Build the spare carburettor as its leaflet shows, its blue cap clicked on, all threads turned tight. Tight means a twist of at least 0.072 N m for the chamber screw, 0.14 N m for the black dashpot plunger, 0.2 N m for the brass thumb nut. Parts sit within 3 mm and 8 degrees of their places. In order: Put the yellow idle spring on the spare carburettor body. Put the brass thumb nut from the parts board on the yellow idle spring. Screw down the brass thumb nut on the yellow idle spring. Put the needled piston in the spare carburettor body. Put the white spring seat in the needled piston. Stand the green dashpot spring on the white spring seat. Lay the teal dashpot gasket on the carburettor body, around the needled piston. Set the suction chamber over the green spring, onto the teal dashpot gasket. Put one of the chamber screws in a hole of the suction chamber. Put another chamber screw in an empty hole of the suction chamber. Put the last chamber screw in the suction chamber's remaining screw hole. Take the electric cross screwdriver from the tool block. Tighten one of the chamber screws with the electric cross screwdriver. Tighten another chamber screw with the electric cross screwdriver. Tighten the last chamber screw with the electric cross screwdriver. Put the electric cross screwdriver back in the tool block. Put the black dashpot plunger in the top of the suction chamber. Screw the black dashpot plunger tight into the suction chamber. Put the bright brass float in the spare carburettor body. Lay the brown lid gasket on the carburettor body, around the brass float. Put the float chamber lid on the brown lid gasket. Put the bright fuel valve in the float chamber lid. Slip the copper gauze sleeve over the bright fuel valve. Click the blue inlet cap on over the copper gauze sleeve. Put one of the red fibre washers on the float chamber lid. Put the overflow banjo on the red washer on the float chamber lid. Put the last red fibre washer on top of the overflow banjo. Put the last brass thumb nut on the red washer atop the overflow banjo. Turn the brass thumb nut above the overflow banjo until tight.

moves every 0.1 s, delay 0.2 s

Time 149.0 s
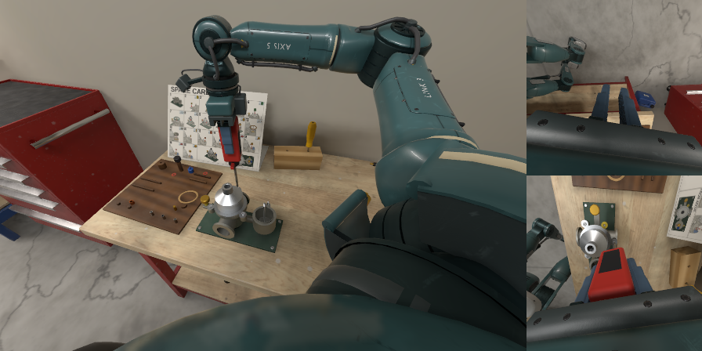C543 R481570352501600500503500600042e555521345 L386563240500600500416500554016e383527167 E458542

hold
hold
R500507500
hold
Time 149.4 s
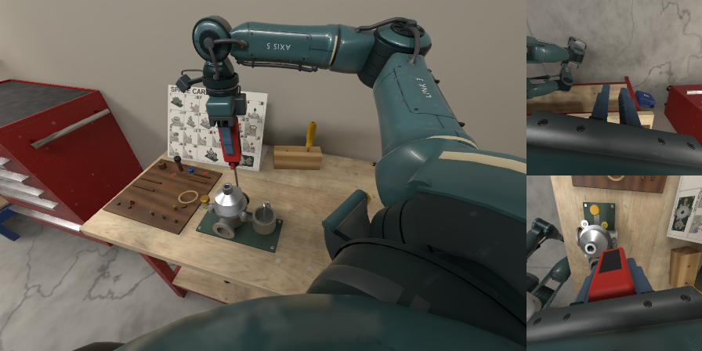C543 R481570352501600500503500600042e555521345 L386563240500600500416500554016e383527167 E458542

hold
hold
hold
hold
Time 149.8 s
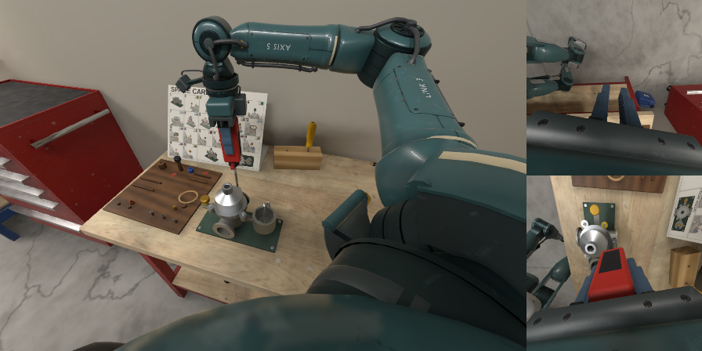C543 R481570352501600500503500600042e555521345 L386563240500600500416500554016e383527167 E458542

R500506501
hold
hold
hold
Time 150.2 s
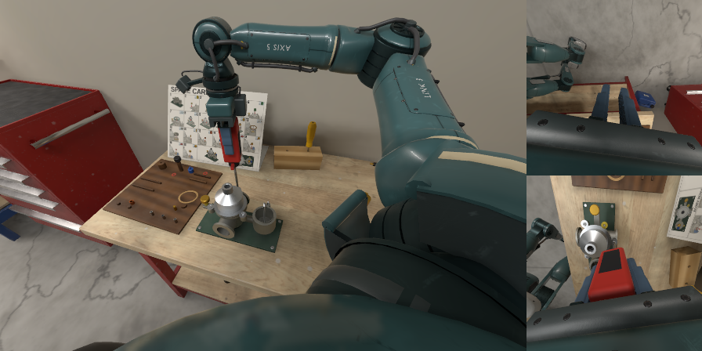C543 R481570352501600500503500600042e555522345 L386563240500600500416500554016e383527167 E458542

R500506500
hold
hold
R500506501
